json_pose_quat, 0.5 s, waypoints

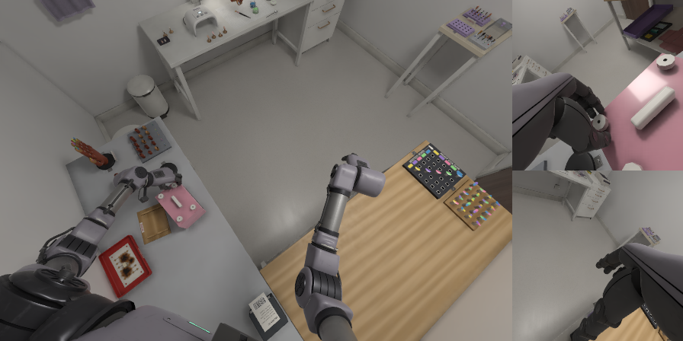R 597 -185 315, 0 0 -100, 100 0 0, 96, tips 15 -12 123, 26 105 124, 5 106 125, -16 106 122, -40 102 103. L 326 488 132, -2 0 -100, -82 57 2, 32, tips 15 -23 124, 23 -70 126, 5 -70 125, -12 -41 62, -27 -38 57. Base. Camera 212 21 1052, 34 14 -93, 38 -93 0
{"right": {"position": [0.597, -0.185, 0.315], "rotation": [0.001, -0.707, -0.707, 0.000], "gripper": 0.096, "thumb": [0.015, -0.012, 0.123], "index": [0.026, 0.105, 0.124], "middle": [0.005, 0.106, 0.125], "ring": [-0.016, 0.106, 0.122], "little": [-0.040, 0.102, 0.103]}, "left": {"position": [0.326, 0.488, 0.132], "rotation": [0.007, 0.463, -0.886, -0.005], "gripper": 0.032, "thumb": [0.015, -0.023, 0.124], "index": [0.023, -0.070, 0.126], "middle": [0.005, -0.070, 0.125], "ring": [-0.012, -0.041, 0.062], "little": [-0.027, -0.038, 0.057]}, "base": [0.000, 0.000, 0.000]}

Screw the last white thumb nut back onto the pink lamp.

{"right": {"rotation": [0.000, -0.707, -0.707, 0.000]}, "left": {"position": [0.328, 0.488, 0.134], "rotation": [0.001, 0.764, -0.645, -0.002], "ring": [-0.012, -0.041, 0.065], "little": [-0.027, -0.038, 0.058]}, "base": [0.000, -0.001, 0.000]}
